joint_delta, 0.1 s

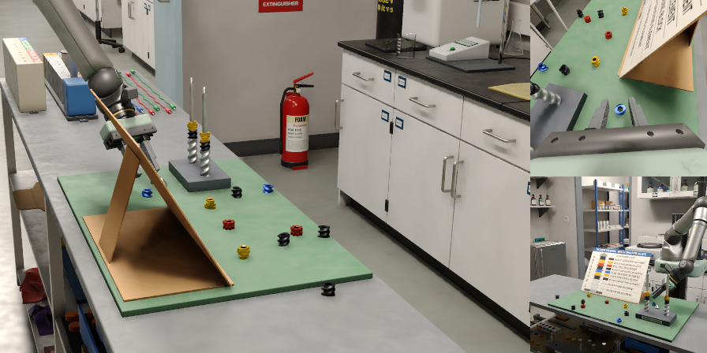R joints -50 53 -28 111 -37 35 -45, 512 75 73, 23 -64 -73, -94 -34 0, 35. Torso joints 587. Base. Camera 97 -1693 661, 35 88 -32, 93 -36 1

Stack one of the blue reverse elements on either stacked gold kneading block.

R501507501498500496503500 B500500500
